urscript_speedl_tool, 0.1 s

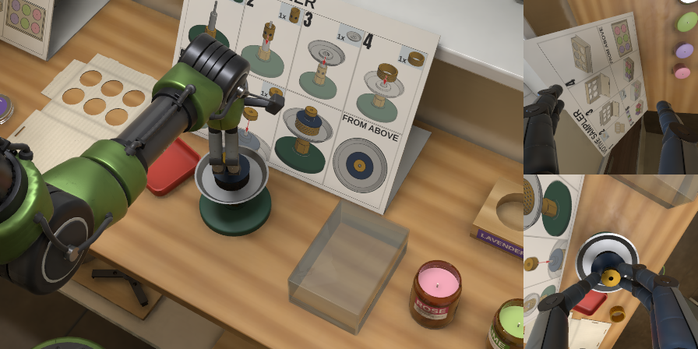R -94 1023 801, -1 99 -11, -7 -11 -99, 24, tips 0 -23 145, 12 18 146, -12 18 146. L -545 874 1200, 8 89 44, -79 33 -51, 126, tips 0 75 145, 12 -74 147, -12 -74 147. Base. Camera 1154, -4 80 60, 100 4 0

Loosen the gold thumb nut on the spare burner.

speedl(in_tool([-0.004, 0.000, 0.000, 0.00, 0.22, -2.14]), a=5) # right
rq_move(231) # right
set_thumb([0.000, 0.013, 0.000]) # right
set_index([0.000, -0.022, 0.000]) # right
set_middle([0.000, 0.000, 0.000]) # right
speedl(in_tool([0.000, 0.000, 0.000, 0.00, 0.00, 0.00]), a=5) # left
rq_move(0) # left
set_thumb([0.000, 0.000, 0.000]) # left
set_index([0.000, 0.000, 0.000]) # left
set_middle([0.000, 0.000, 0.000]) # left
set_base([0.000, 0.000, 0.00])
